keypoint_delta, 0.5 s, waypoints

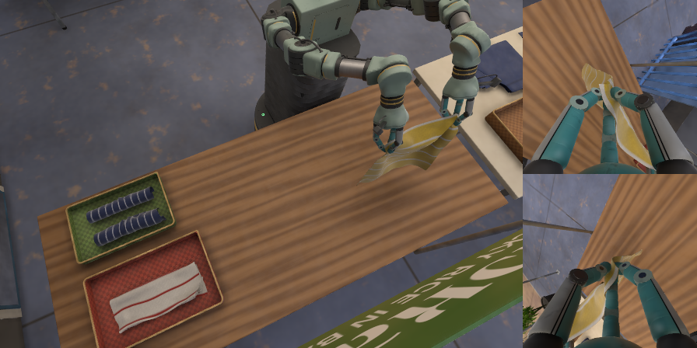R 400 832 422, 22 85 -49, -34 53 77, 0, tips 0 -6 148, 6 7 148, -4 7 148. L 628 834 524, 22 85 -49, 35 -53 -77, 0, tips 0 9 148, 6 -5 149, -4 -5 147. Base. Camera 1203, 0 93 37, 100 -1 0

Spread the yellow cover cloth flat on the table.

R492544514506490483492512515t500521487i476484482m522483481 L495543515507490485492512517t500479487i474517480m522515482 B500500500
